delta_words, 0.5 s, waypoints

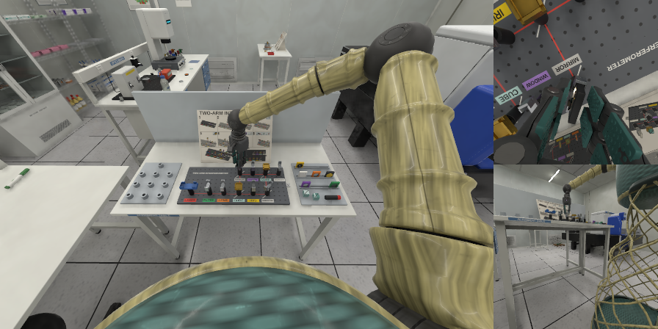R -37 580 605, 0 100 0, -71 0 70, 25. Base. Camera 1557, 0 71 71, 100 0 0

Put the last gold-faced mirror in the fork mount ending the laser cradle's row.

R right 8 up 47 near 1 cw 1 open 13 B500500500
